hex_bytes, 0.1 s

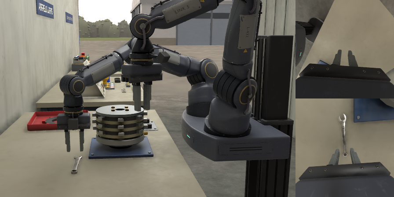R -256 393 1191, 0 100 1, 99 0 12, 34. L -16 202 988, 0 100 0, -80 0 -60, 21. Base. Camera 1289, 0 18 98, 100 0 0

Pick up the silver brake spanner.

80980086B800800800B08800800800800800800CF3800800800
